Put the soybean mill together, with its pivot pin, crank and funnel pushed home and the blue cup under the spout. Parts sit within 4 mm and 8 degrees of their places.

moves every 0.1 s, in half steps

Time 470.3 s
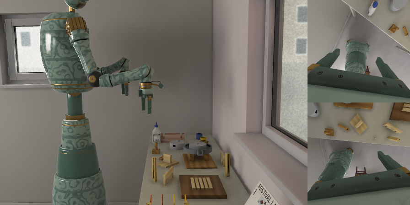C508 R492570669500600500529500404110e421524680 L452558783500600501530501404110e393520821

hold
R502488490
R507472475
R514454456
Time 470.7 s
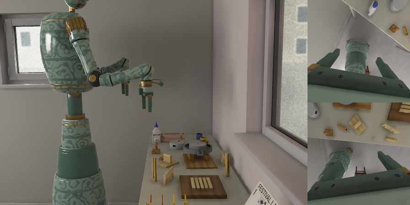C508 R493566666500600500529500404110e422523678 L452558783500600501529501404110e393520821

R518442442
R515444443
R511456457e516478450
R507472475
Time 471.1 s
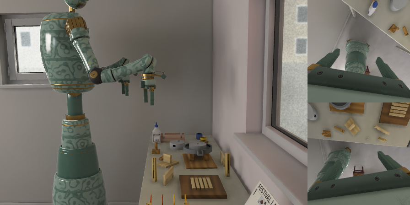C508 R496556655500600500529500404110e426519667 L452558782500600501529501404110e393520821

R502486490
hold
hold
hold
R500502500 L498500499
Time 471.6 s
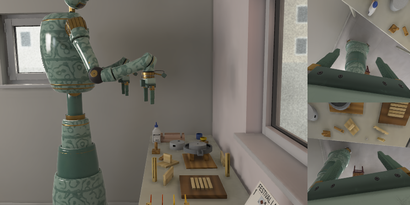C508 R496555655500600500529500404110e427518665 L452558783500600501529501404110e393520821

R500508500e505512518 L498508499e502506505
R500516500e508524530 L500516500e505514509
R499526502e508534530 L499526502e506522511
R499532502e507540528 L499532502e506530511
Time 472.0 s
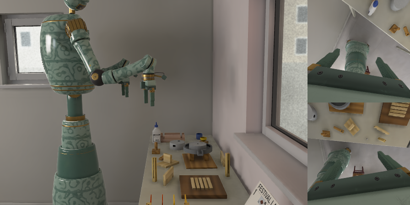C508 R496559655500600500529500404110e428522670 L452562782500600501529501404110e394523822

R500540500e508546530 L499540502e506536511
R500546500e511548534 L500548500e507540510
R500554500e511548538 L500554500e505542509
R500548500e509546528 L500548500e505542509
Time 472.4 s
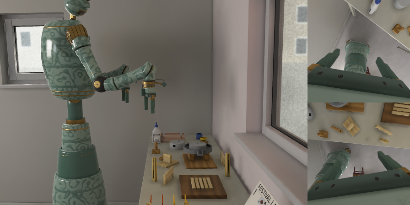C508 R496569655500600500529500404110e430532677 L452572783500600501529501404110e395531824

R500544500e508544521 L498544499e505540509
R500542500e507544519 L498542499e505540509
R500542500e508544517 L498544499e506540507
R500540500e506544511 L500540500e507540508
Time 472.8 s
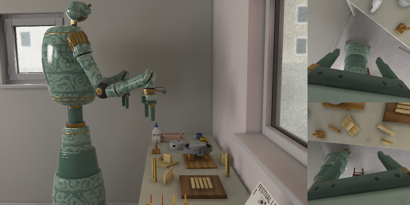C508 R496578655500600500529500404110e431541681 L452582782500600501529501404110e396539826

R498542499e507544514 L500540500e507540508
R499540502e507544514 L500540500e507540508
R499542502e509544515 L499544502e506542507
R500540500e508544512 L499542502e507542508
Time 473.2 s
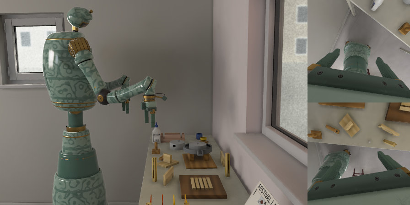C508 R496587655500600500529500404110e433551684 L452590783500600501529501404110e397548828

R498544499e507544514 L498544499e507542508
R500542500e508544512 L500542500e507540508
R500540500e508544512 L500540500e509540509
R500542500e509544513 L500540500499500502500e509540509
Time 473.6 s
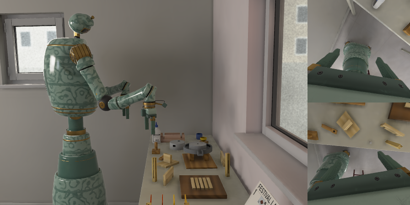C508 R496596655500600500529500404110e434560687 L452599783500600501530501404110e399557830

R500542500e509544513 L498542499e509542509
R500542500e509544513 L499542502e508542510
R500542500e509544513 L499544502e508542510
R498544499e509544515 L498544499e508542510
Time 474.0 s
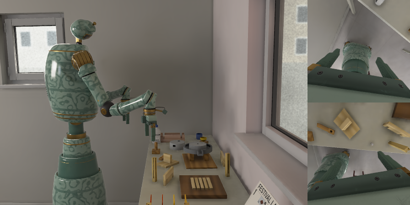C508 R496605655500600500529500404110e436570690 L452609783499600500530501404110e400565832

R500544500e509544515 L498542499e508540510
R500542500e509544513 L500540500e510540511
R500540500e509544513 L500542500e510540511
R499538502e509544513 L498542499e512540512
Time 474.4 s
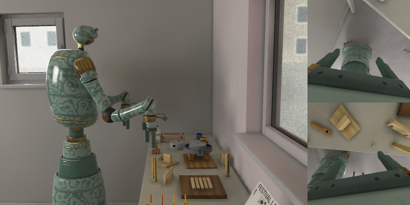C508 R496615655500600500529500404110e438579693 L452618783499600500530501404110e402574834

R498542499e510544516 L500542500e514538513
R498542499e512542517 L500542500e514538513
R500538500e513542515 L500540500e514538513
R500538500e514542517 L500536500e517536515
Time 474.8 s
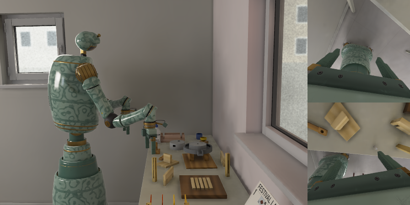C508 R496623655500600500529500404110e440588696 L452627783499600500530501404110e405582837

R500536500e518542519 L500534500e520534518
R500528500e518538517 L499528502e522530519
R500518500e518524519 L497520501e521516516
R500508500e516508518 L500510500e516502514
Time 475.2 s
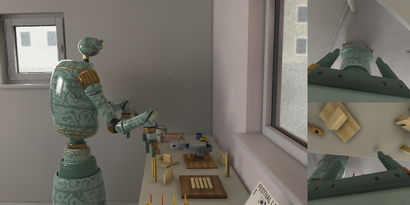C508 R496629655500600500529500404110e444596700 L452633783499600500530501404110e410588840

Re509498513 L498502499501500498500e510494507
L498500499
hold
hold
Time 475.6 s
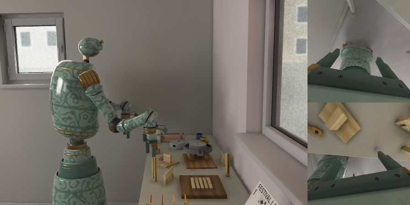C508 R496630655500600500529500404110e445595702 L452633783500600501530501404110e411587841

hold
R500500496500482500460
R502500490500464500460
R502502486500450500460
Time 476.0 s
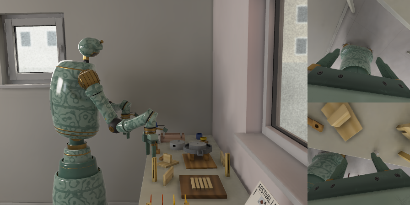C508 R497630653500600500545500411070e445595700 L452633783500600501530501404110e411587841

R503502484500442500466
R503502484500438500500
R503500484500438500500e490506465
R501500483500438500500
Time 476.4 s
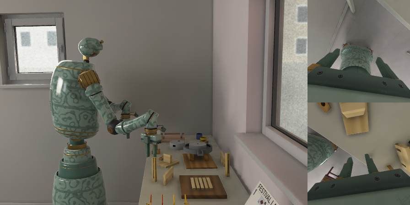C508 R498630650500600500579500439038e444596694 L452633783500600501530501404110e411587841

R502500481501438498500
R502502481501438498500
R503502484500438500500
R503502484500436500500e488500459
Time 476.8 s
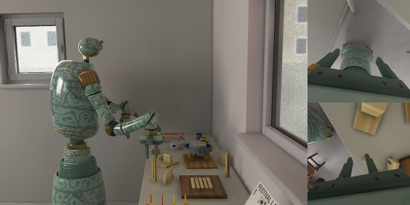C508 R498631646500600500598500481038e442597687 L452633783500600501530501404110e411587841

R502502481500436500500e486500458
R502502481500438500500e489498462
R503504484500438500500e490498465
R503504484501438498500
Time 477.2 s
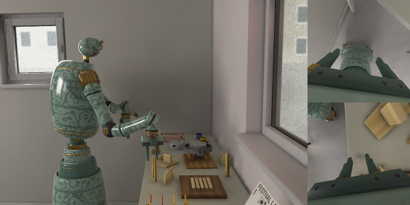C508 R499631643500600500596501527038e439596679 L452633783500600501530501404110e411587841

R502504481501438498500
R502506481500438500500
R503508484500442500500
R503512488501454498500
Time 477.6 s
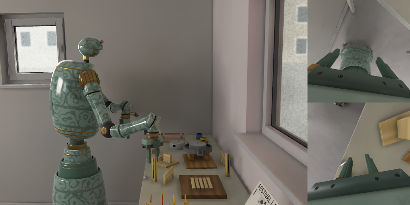C508 R500633639500600500576500565038e438595673 L452633783500600501530501404110e411587841

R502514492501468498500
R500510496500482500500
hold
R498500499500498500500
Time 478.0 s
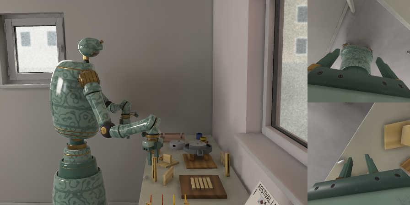C508 R500635638500600500568500573038e438595672 L452633783500600501530501404110e411587841

R498500499
hold
hold
hold
R474496512
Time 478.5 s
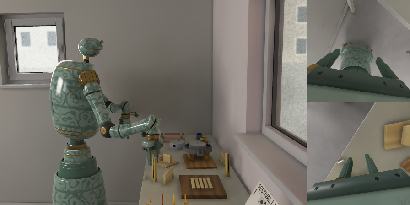C508 R500635638500600500568500573038e438595672 L452633783500600501530501404110e411587841

R447494524
R422490535
R408490541
R403490543
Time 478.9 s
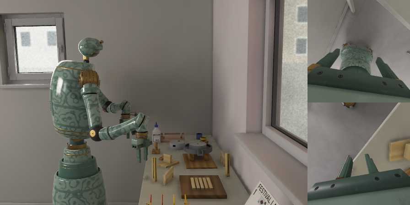C508 R483633646501600499568500574038e422600672 L452633783500600501530501404110e411587841

R405490544
R419490538
R441492528e435498497
R467496514 L500500500
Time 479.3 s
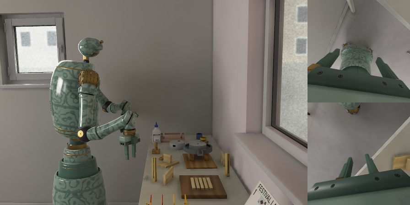C508 R469631653501600499568500574038e404601673 L452633783500600501530501404110e411587841

hold
hold
hold
hold
R498500495498500499500
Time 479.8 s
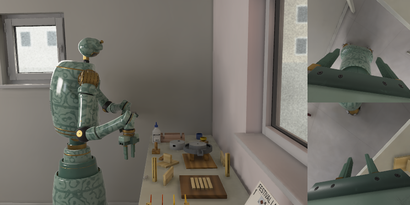C508 R468631653500600500568500574038e403601673 L452633783500600501530501404110e411587841

R498500486494502499500
R497502472488502501500e497498492
R496502461484502501500e495496487
R495500449479504502500e494496489
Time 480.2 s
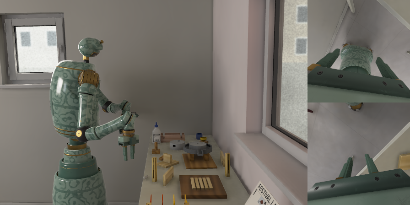C508 R467631647499600492568506573038e402601672 L452633783500600501530501404110e411587841

R493496438473504501500e494496489
R493494429467504500500e492494488
R496492419463504499500e491494485
R497484411461504498500e491492485
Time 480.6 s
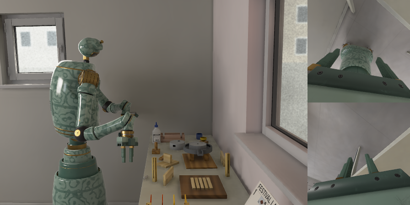C508 R466630633499596471571522567038e401599669 L452633783500600501530501404110e411587841

R500476405457502498500e490492482
R503466398452500495500e489492482
R506458395449498492500e487492481
R513446396445496490500e486490478
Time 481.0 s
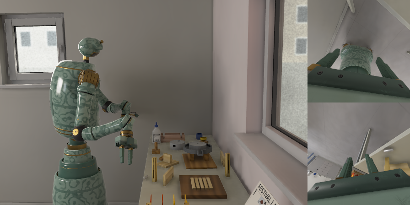C508 R467624612502581441572540557038e399598665 L452633783500600501530501404110e411587841

R518436398444492488500e487488476
R526428404443488485500e485486475
R534418412443482485500e485484475
R542412423444476483500e485484475
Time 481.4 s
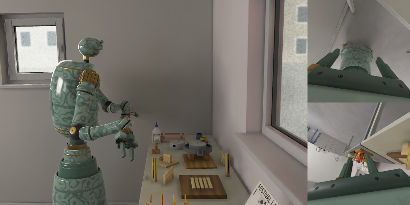C508 R473609592514551415573553544038e397595659 L452633783500600501530501404110e411587841

R553406438445470481500e486482474
R560408455447464482500
R568410472450458484500
R574418492457452484500
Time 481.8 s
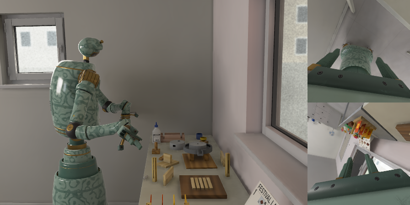C508 R485590581540514409570560540038e394590653 L452633783500600501530501404110e411587841

R576428511461446489500e488480473
R577442529466440493500
R574460545470438497500
R570478559476434504500
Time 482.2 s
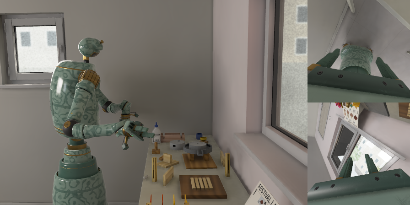C508 R501578586573491432555567550038e392586647 L452633783500600501530501404110e411587841

R560498570482434511500
R549516575487434518500
R537536578492434527500
R520552577496436533500e495466469
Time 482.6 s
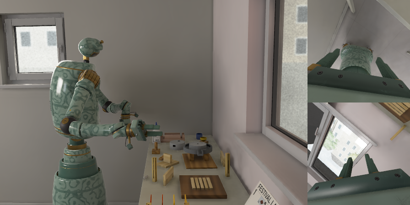C508 R512581602596497473519578560038e391580641 L452633783500600501530501404110e411587841

R501566575499442539500e497474477
R484580568501446545500e497476479
R469586558503450550500e500472476
R454586547504456554500e502472477
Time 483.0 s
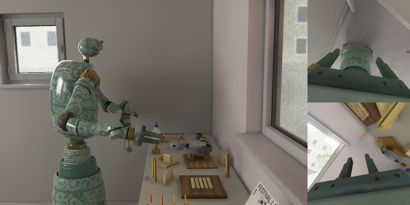C508 R510597616596527512472576559038e390575637 L452633783500600501530501404110e411587841

R442580535503462556500e504472478
R434574525505468557500e506474477
R434562514505474555500e512476479
R439548507507480552500e518480480
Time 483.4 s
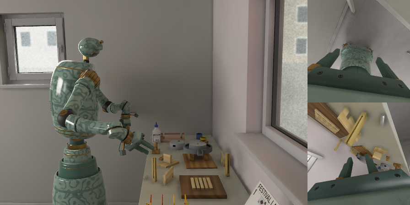C508 R497612621573560533432555549038e391570633 L452633783500600501530501404110e411587841

R446530502510484546500e524482482
R456516500511488543500e528484482
R468502498512492536500e532486484
R478492496512494532500e533488486
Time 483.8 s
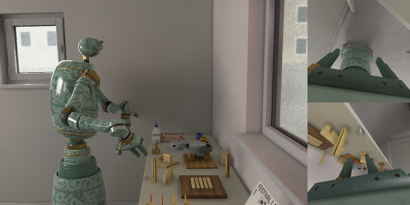C508 R488616621549576544416528546038e396567629 L452633782500600501530501404110e411587841

R486484496512496526500e534488487
R493480497511498523500e534490489
R496476498511498518500e532492493
R499476497509498515500e528492493
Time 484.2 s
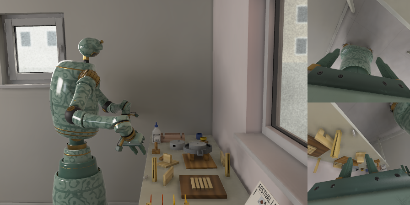C508 R486613620535579551411509546038e403565627 L452633783500600501530501404110e411587841

R499478497506498511500e523492493
R499482497505500509500e518494495
R501484498504500506500e515494496
R501490498503500503500e512496497
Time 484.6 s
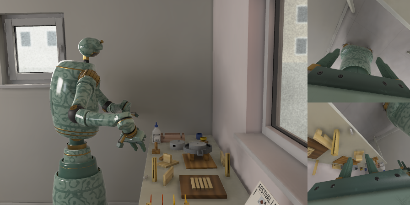C508 R486609620529579554411501545038e407564626 L452633783500600501530501404110e411587841

R500494500e505498498
R498498499502500501500e503500499
hold
hold
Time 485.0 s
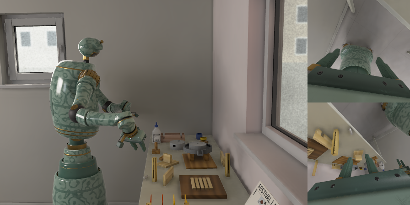C508 R486608620528579555411500545038e408564626 L452633782500600501530501404110e411587841

hold
R502522496500500500492
R507548490
R509572484497500501500
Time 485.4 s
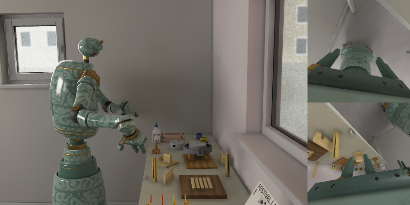C508 R487613619528578555411500545030e410565627 L452633783500600501530501404110e411587841

R511584485
R512590492
R513588501
R512570508
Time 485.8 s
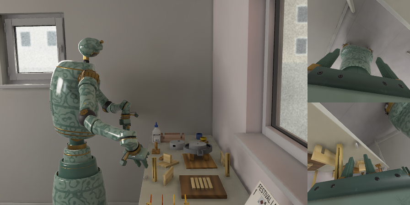C508 R489631617528579555411500545030e419571631 L452633782500600501530501404110e411587841

R508548510498498499500
R503526508
R502510505
hold
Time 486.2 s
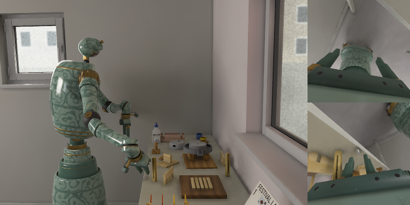C508 R490638618527579555410500544030e423573634 L452633783500600501530501404110e411587841

R500500500
hold
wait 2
R504514506
R506528511
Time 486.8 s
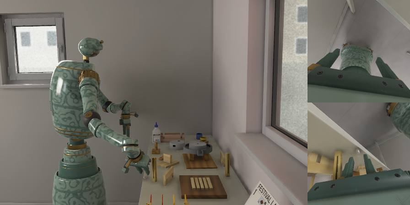C508 R491639619527579555410500544030e424573634 L452633783500600501530501404110e411587841

R506530511
R502524505
R499514502
R500506500
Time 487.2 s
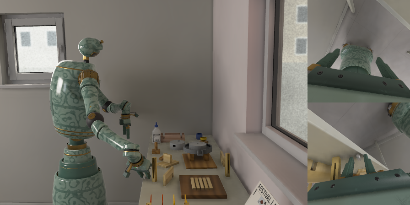C508 R492645620528579555410500545030e427575636 L452633782500600501530501404110e411587841

hold
hold
R500500500500502500470
hold
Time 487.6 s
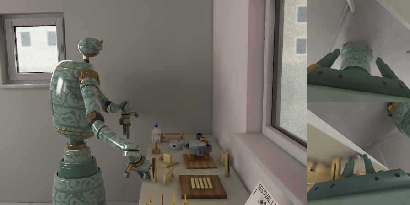C508 R492645620528579555411500545015e427575636 L452633783500600501530501404110e411587841

hold
hold
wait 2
R491474500 L503476479
R479452497e455498484 L506452459
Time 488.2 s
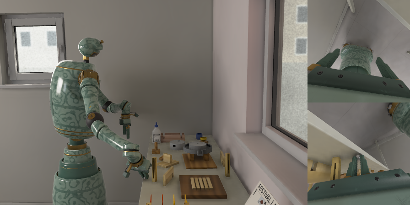C508 R491643620528579554411500545011e425575636 L452632781500600501530501405110e412587840

R457452489 L508432440
R437470484 L510424430
R431484482 L513420424
R439494483 L512420426
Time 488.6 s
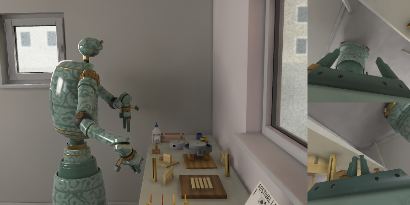C508 R480636617528579554411501545011e411574633 L454616767501600501530501405110e428578832

R463498490 L509432438499500502500e571428460
R486498496 L506450454
L504472478
R500500500 L501490494
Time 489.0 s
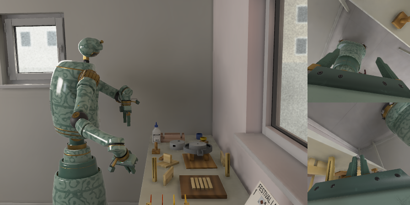C508 R475636616528579554411500545011e407573632 L456605757500600501530501405110e439566825

hold
hold
L500500500
B502498498
B506493494
